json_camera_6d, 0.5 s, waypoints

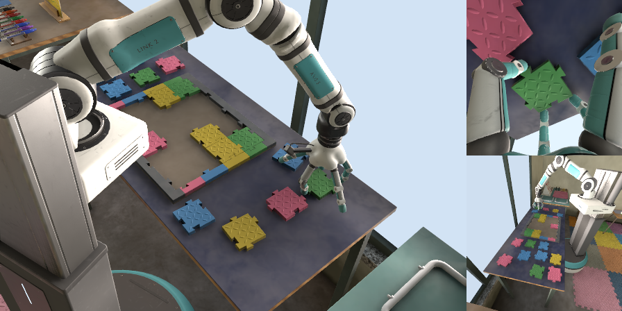R 237 69 1260, -3 72 70, 77 -42 47, 98, tips 0 -57 146, 112 -36 129, 33 46 146, -34 46 146, -112 -37 129. Base. Camera 938, 3 -71 -70
{"arm": {"position": [0.237, 0.069, 1.260], "rotation": [-0.634, -0.555, 0.538, 0.772, -0.423, 0.473], "gripper": 0.098, "thumb": [0.000, -0.057, 0.146], "index": [0.112, -0.036, 0.129], "middle": [0.033, 0.046, 0.146], "ring": [-0.034, 0.046, 0.146], "little": [-0.112, -0.037, 0.129]}, "base": [0.000, 0.000, 0.000]}

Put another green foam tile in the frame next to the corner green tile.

{"arm": {"position": [0.238, 0.066, 1.256], "rotation": [-0.634, -0.555, 0.538, 0.773, -0.424, 0.473], "gripper": 0.081, "thumb": [0.000, -0.054, 0.146], "index": [0.107, -0.035, 0.134], "middle": [0.031, 0.044, 0.147], "ring": [-0.032, 0.044, 0.146], "little": [-0.106, -0.035, 0.135]}, "base": [0.000, 0.000, 0.000]}
